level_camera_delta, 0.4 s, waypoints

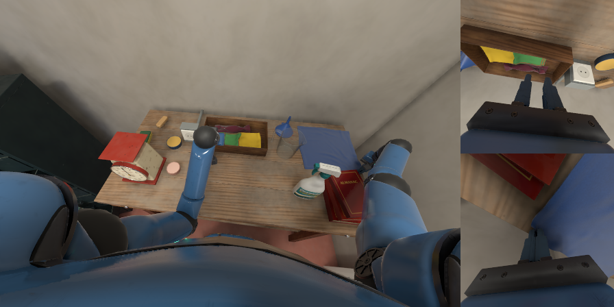R 705 731 385, 8 99 7, -62 0 78, 4. L -63 558 454, 7 79 61, -99 0 12, 26. Base. Camera 747, 0 83 56, 100 0 0

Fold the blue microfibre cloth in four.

R500501499500500499496 L500500500499500500500 B500500500
